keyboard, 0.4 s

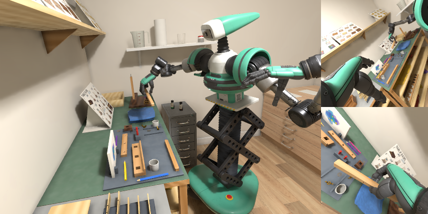R -109 326 1162, -4 98 19, -97 1 -26, 12, tips 15 33 124, 23 60 126, 6 60 125, -10 42 57, -21 38 54. L 334 205 627, -43 87 24, 76 49 -43, 96, tips 15 12 123, 21 -106 124, 4 -106 125, -13 -107 122, -28 -104 102. Base. Camera 1315, -3 34 94, 100 8 0

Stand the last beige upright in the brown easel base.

R> a24 r36 w100 i6 j1 x12
